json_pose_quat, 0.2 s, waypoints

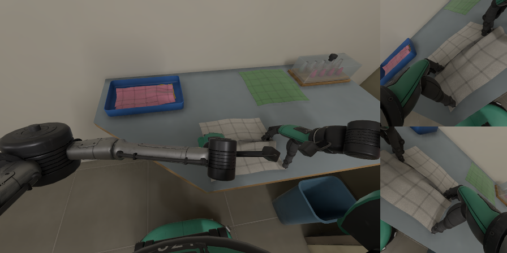R 331 -339 19, -6 7 -100, 99 13 -5, 94, tips 15 -8 124, 21 102 125, 4 100 126, -13 105 122, -28 103 103. L 331 -136 21, -6 -8 -100, -99 14 5, 95, tips 15 8 124, 21 -100 126, 3 -103 125, -13 -104 121, -27 -100 104. Base. Head -9 46. Camera 131 -12 470, 60 -10 -80, -15 -99 2
{"right": {"position": [0.331, -0.339, 0.019], "rotation": [0.046, -0.659, -0.751, -0.010], "gripper": 0.094, "thumb": [0.015, -0.008, 0.124], "index": [0.021, 0.102, 0.125], "middle": [0.004, 0.100, 0.126], "ring": [-0.013, 0.105, 0.122], "little": [-0.028, 0.103, 0.103]}, "left": {"position": [0.331, -0.136, 0.021], "rotation": [0.047, 0.655, -0.754, 0.011], "gripper": 0.095, "thumb": [0.015, 0.008, 0.124], "index": [0.021, -0.100, 0.126], "middle": [0.003, -0.103, 0.125], "ring": [-0.013, -0.104, 0.121], "little": [-0.027, -0.100, 0.104]}, "base": [0.000, 0.000, 0.000], "head": [-0.150, 0.801]}

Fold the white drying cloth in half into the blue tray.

{"right": {"position": [0.335, -0.338, 0.018], "gripper": 0.086, "thumb": [0.015, -0.003, 0.125], "index": [0.021, 0.098, 0.126], "middle": [0.004, 0.100, 0.125], "ring": [-0.013, 0.099, 0.122], "little": [-0.028, 0.099, 0.105]}, "left": {"position": [0.334, -0.136, 0.021], "gripper": 0.085, "thumb": [0.015, 0.002, 0.125], "middle": [0.004, -0.100, 0.125], "ring": [-0.013, -0.099, 0.121], "little": [-0.028, -0.099, 0.106]}, "head": [-0.153, 0.801]}
